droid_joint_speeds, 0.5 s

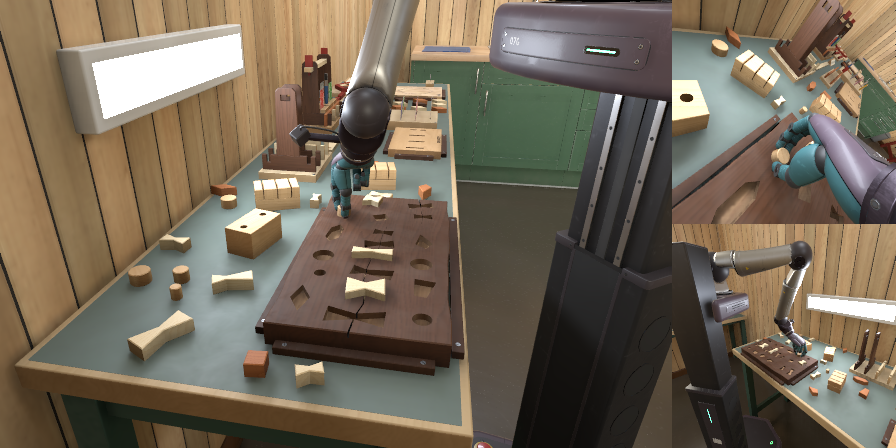R joints 84 85 30 111 41 -66 -21, 232 -346 54, 0 0 -100, -26 -97 0, 19, tips 15 30 124, 23 64 125, 7 65 125, -10 43 56, -22 41 51. Torso joints 957. Base. Camera 583 432 429, -36 -83 -43, -92 40 -1

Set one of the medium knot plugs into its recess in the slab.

[0.01, 0.02, 0.01, -0.01, -0.01, -0.01, -0.01, 0.69, -0.002, -0.029, 0.004, 0.002, 0.020, 0.002, -0.001, 0.022, 0.004, 0.000, -0.001, 0.002, -0.001, 0.000, 0.000, 0.002, 0.000, 0.000, 0.000]
